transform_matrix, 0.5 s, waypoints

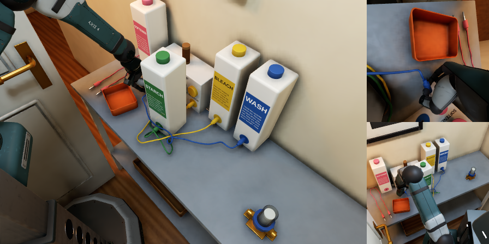R 333 -489 32, -25 -66 -71, 59 48 -65, 3, tips 18 33 106, 18 58 108, 7 46 62. Base. Camera -374 -441 760, 58 -14 -80, -25 -97 -1
matrix: -0.770 0.589 -0.246 0.333 0.577 0.477 -0.663 -0.489 -0.273 -0.653 -0.707 0.032; gripper: 0.003; thumb: 0.018 0.033 0.106; index: 0.018 0.058 0.108; middle: 0.007 0.046 0.062
base: 0.000 0.000 0.000

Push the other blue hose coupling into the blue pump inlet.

matrix: -0.754 0.598 -0.272 0.315 0.601 0.463 -0.652 -0.510 -0.264 -0.655 -0.708 0.032; gripper: 0.000; thumb: 0.019 0.041 0.102; index: 0.020 0.047 0.102; middle: 0.007 0.046 0.063
